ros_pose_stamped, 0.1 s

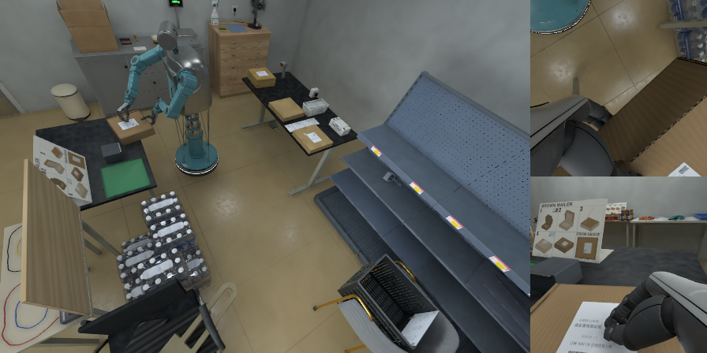R 519 -21 839, 0 68 -73, 100 0 0, 0, tips 15 41 125, 21 51 126, 4 48 124. L 402 -23 785, 97 22 -3, 3 1 100, 61, tips 15 -11 124, 21 -86 125, 4 -87 125. Base. Camera 428 1678 2104, -42 -46 -78, -85 50 16
right_pose: {position: {x: 0.5185, y: -0.0205, z: 0.8386}, orientation: {x: -0.656, y: -0.660, z: -0.260, w: 0.260}}
right_gripper: {position: 0.0000}
right_thumb: {thumb_x: 0.0153, thumb_y: 0.0406, thumb_z: 0.1245}
right_index: {index_x: 0.0212, index_y: 0.0508, index_z: 0.1255}
right_middle: {middle_x: 0.0043, middle_y: 0.0479, middle_z: 0.1238}
left_pose: {position: {x: 0.4019, y: -0.0231, z: 0.7852}, orientation: {x: 0.448, y: 0.562, z: 0.544, w: 0.434}}
left_gripper: {position: 0.0605}
left_thumb: {thumb_x: 0.0152, thumb_y: -0.0110, thumb_z: 0.1244}
left_index: {index_x: 0.0210, index_y: -0.0861, index_z: 0.1254}
left_middle: {middle_x: 0.0038, middle_y: -0.0868, middle_z: 0.1251}
base: {forward: 0.0000, left: 0.0000, turn_left: 0.000}

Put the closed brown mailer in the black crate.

right_pose: {position: {x: 0.4900, y: -0.0257, z: 0.8351}, orientation: {x: -0.656, y: -0.660, z: -0.258, w: 0.262}}
right_thumb: {thumb_x: 0.0150, thumb_y: 0.0440, thumb_z: 0.1236}
right_index: {index_x: 0.0211, index_y: 0.0485, index_z: 0.1246}
right_middle: {middle_x: 0.0042, middle_y: 0.0495, middle_z: 0.1243}
left_pose: {position: {x: 0.4033, y: -0.0230, z: 0.7849}, orientation: {x: 0.448, y: 0.562, z: 0.544, w: 0.433}}
left_gripper: {position: 0.0455}
left_thumb: {thumb_x: 0.0175, thumb_y: -0.0489, thumb_z: 0.1154}
left_index: {index_x: 0.0203, index_y: -0.0603, index_z: 0.1215}
left_middle: {middle_x: 0.0039, middle_y: -0.0751, middle_z: 0.1232}
